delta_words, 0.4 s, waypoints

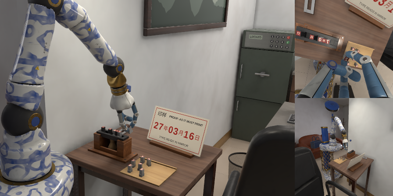R -64 451 1149, 19 96 21, 72 1 -69, 24, tips 0 29 102, 14 7 149, -13 8 149. Base. Camera 608, 1 28 96, 100 -3 0

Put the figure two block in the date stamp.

R left 29 down 11 away 48 tipnear 7 ccw 12 tipleft 4 close 15t500500500i497500499m504499499 B500500500
